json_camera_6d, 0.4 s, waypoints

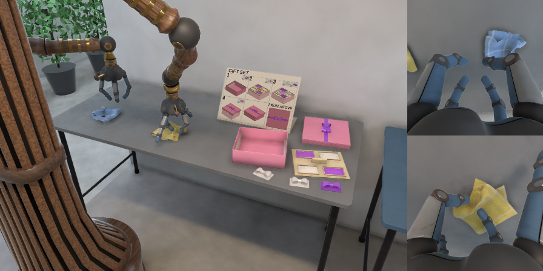R -144 -30 1660, 3 86 51, -86 -24 46, 31, tips 0 -30 176, 144 0 159, 0 20 175, -143 0 159. L -466 -210 1766, 3 86 52, -97 15 -18, 54, tips 0 37 179, 37 0 179, 0 -37 179, -36 0 178. Base. Camera 858, -3 -86 -52
{"right": {"position": [-0.144, -0.030, 1.660], "rotation": [-0.517, 0.453, -0.726, -0.855, -0.244, 0.457], "gripper": 0.031, "thumb": [0.000, -0.030, 0.176], "index": [0.144, 0.000, 0.159], "middle": [0.000, 0.020, 0.175], "ring": [-0.143, 0.000, 0.159]}, "left": {"position": [-0.466, -0.210, 1.766], "rotation": [0.233, 0.496, -0.836, -0.972, 0.146, -0.184], "gripper": 0.054, "thumb": [0.000, 0.037, 0.179], "index": [0.037, 0.000, 0.179], "middle": [0.000, -0.037, 0.179], "ring": [-0.036, 0.000, 0.178]}, "base": [0.000, 0.000, 0.000]}

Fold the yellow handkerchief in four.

{"right": {"position": [-0.147, -0.029, 1.664], "rotation": [-0.517, 0.456, -0.725, -0.855, -0.244, 0.457], "gripper": 0.028, "thumb": [0.000, -0.026, 0.179], "index": [0.146, 0.000, 0.157], "middle": [0.000, 0.021, 0.179], "ring": [-0.146, 0.000, 0.157]}, "left": {"position": [-0.466, -0.210, 1.766], "rotation": [0.233, 0.497, -0.836, -0.972, 0.147, -0.184], "gripper": 0.054, "thumb": [0.000, 0.037, 0.179], "index": [0.037, 0.000, 0.179], "middle": [0.000, -0.037, 0.179], "ring": [-0.037, 0.000, 0.179]}, "base": [0.000, 0.000, 0.000]}
